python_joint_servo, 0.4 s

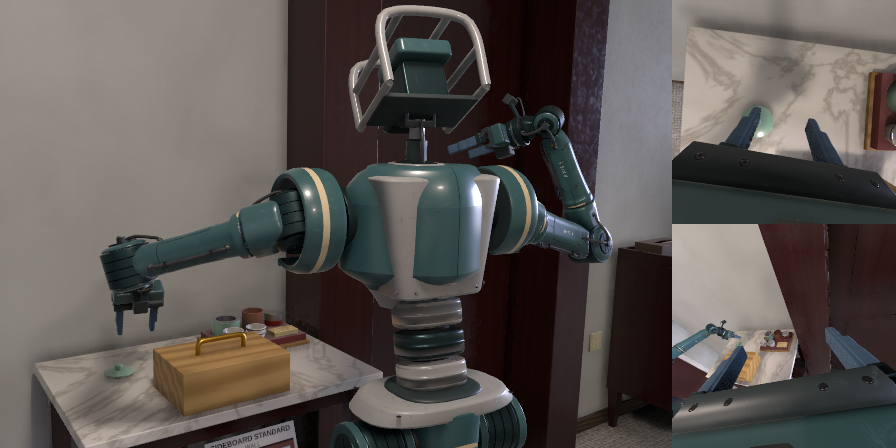R joints 11 68 64 135 -70 91 23, 293 -321 537, 82 46 -35, 45 -89 -9, 110. L joints 59 56 -67 77 -114 60 20, 591 402 107, 42 -1 -91, -1 -100 0, 63. Torso joints 452. Base. Camera -943 677 582, 88 -46 -14, -46 -89 2
right.servo_j([0.200, 1.187, 1.118, 2.351, -1.218, 1.587, 0.403])
right.gripper.move(0.110)
left.servo_j([1.032, 0.979, -1.167, 1.338, -1.986, 1.039, 0.350])
left.gripper.move(0.063)
torso.move(0.452)
base.move(0.000, 0.000, 0.000)

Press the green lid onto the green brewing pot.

right.servo_j([0.201, 1.190, 1.118, 2.353, -1.218, 1.584, 0.407])
left.servo_j([1.032, 0.978, -1.167, 1.336, -1.985, 1.038, 0.348])
base.move(-0.001, 0.004, 0.026)
